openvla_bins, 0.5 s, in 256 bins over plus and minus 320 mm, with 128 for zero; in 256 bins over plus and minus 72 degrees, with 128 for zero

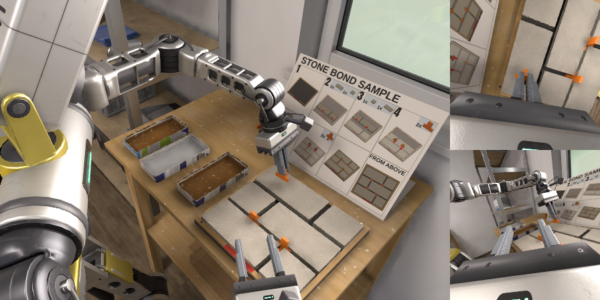R 58 183 674, -15 -77 62, 99 -10 11, 52. L 153 48 912, 25 86 45, -69 48 -54, 6. Base. Camera 726, 0 -75 -66

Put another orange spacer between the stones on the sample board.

128 128 128 128 128 128 121 147 158 94 128 133 133 1 128 128 128
